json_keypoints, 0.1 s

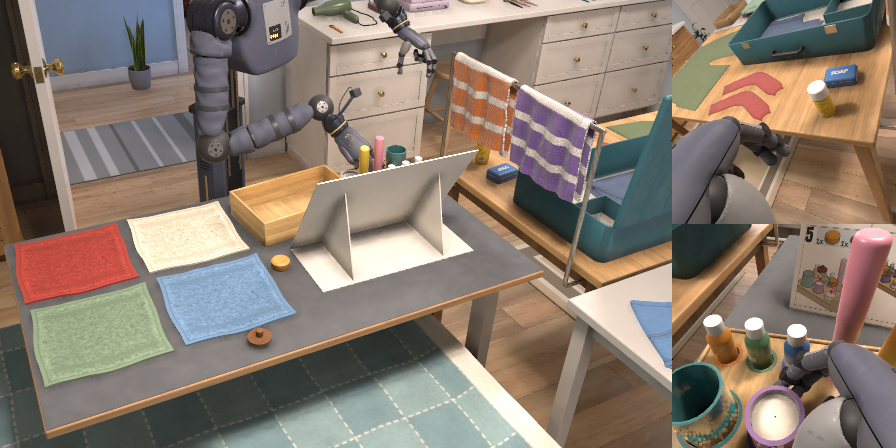R 448 -7 69, 23 55 -80, 85 -51 -10, 45, tips 15 17 124, 24 77 125, 6 77 125, -11 43 56, -22 42 51. L 399 351 223, 8 -16 -98, -98 -18 -5, 78, tips 15 0 124, 24 -93 126, 6 -93 125, -10 -40 66, -21 -39 59. Base. Camera 1239 -1654 1004, -41 74 -53, 87 50 3
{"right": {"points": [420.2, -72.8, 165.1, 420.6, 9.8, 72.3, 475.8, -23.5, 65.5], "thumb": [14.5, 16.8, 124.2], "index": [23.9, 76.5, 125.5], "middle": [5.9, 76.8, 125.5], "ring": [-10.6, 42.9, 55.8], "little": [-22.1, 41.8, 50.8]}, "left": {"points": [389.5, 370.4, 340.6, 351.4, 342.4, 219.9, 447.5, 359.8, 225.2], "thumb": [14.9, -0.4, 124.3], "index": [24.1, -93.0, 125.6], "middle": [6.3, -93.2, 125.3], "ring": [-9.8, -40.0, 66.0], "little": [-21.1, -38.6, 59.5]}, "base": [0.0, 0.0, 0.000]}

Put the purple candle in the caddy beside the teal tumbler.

{"right": {"points": [420.2, -72.8, 163.3, 427.1, 6.1, 69.7, 469.6, -19.6, 64.6], "thumb": [17.1, 48.7, 115.3], "index": [22.1, 58.9, 121.6], "middle": [5.7, 60.8, 121.0], "ring": [-10.3, 42.8, 56.1], "little": [-21.7, 41.8, 50.7]}, "left": {"points": [389.1, 370.3, 340.7, 351.1, 342.4, 220.0, 447.2, 359.7, 225.4], "thumb": [15.0, -0.5, 124.3], "index": [24.1, -93.1, 125.6], "middle": [6.2, -93.4, 125.3], "ring": [-9.8, -39.9, 66.0], "little": [-20.8, -38.6, 59.5]}}
